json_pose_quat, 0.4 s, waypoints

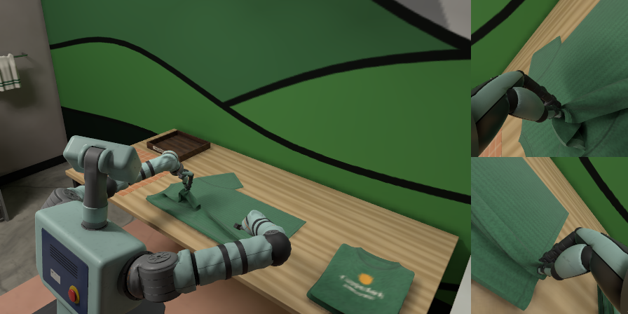R 625 -190 49, 0 0 -100, 100 1 0, 0, tips 12 32 105, 18 42 105, 4 43 105. L 703 310 76, 0 0 -100, -100 -1 0, 0, tips 13 -31 106, 18 -42 105, 4 -39 104. Base. Camera -351 -802 1020, 70 55 -45, 63 -78 3
{"right": {"position": [0.625, -0.190, 0.049], "rotation": [0.001, -0.705, -0.710, 0.000], "gripper": 0.000, "thumb": [0.012, 0.032, 0.105], "index": [0.018, 0.042, 0.105], "middle": [0.004, 0.043, 0.105]}, "left": {"position": [0.703, 0.310, 0.076], "rotation": [0.002, 0.710, -0.705, -0.001], "gripper": 0.000, "thumb": [0.013, -0.031, 0.106], "index": [0.018, -0.042, 0.105], "middle": [0.004, -0.039, 0.104]}, "base": [0.000, 0.000, 0.000]}

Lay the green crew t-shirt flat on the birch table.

{"right": {"position": [0.626, -0.190, 0.038], "rotation": [0.001, -0.704, -0.710, 0.000], "thumb": [0.019, 0.072, 0.080], "index": [0.014, 0.014, 0.089], "middle": [0.004, 0.029, 0.097]}, "left": {"position": [0.711, 0.310, 0.046], "rotation": [0.000, 0.710, -0.704, 0.000], "thumb": [0.019, -0.073, 0.079], "index": [0.014, -0.015, 0.088], "middle": [0.005, -0.029, 0.097]}}
